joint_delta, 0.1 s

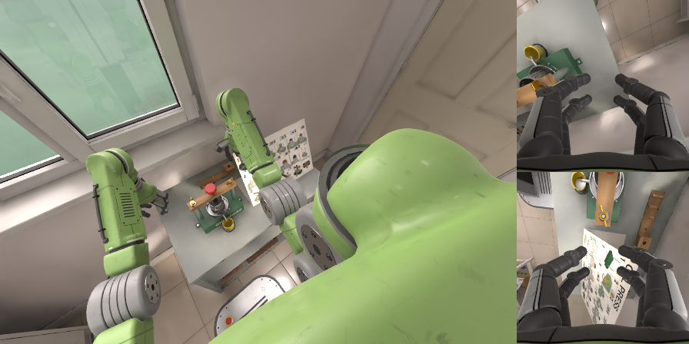R joints 10 -9 89 36 114 156 96, 511 -275 291, 0 1 -100, 99 13 0, 44, tips 19 -30 147, 18 30 147, -18 30 147, -18 -30 147. L joints -15 5 65 41 122 145 20, 548 74 236, 0 1 -100, 46 89 0, 35, tips 19 25 146, 18 -26 146, -18 -25 146, -18 26 146. Torso joints 776. Base. Camera 92 -46 854, 47 -36 -81, -61 -79 0

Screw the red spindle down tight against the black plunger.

R563467507518511483451501t500500500i500500500m500500500r500500500 L500501499499500500500501t500500500i500499500m500500500r500501500 B500500500
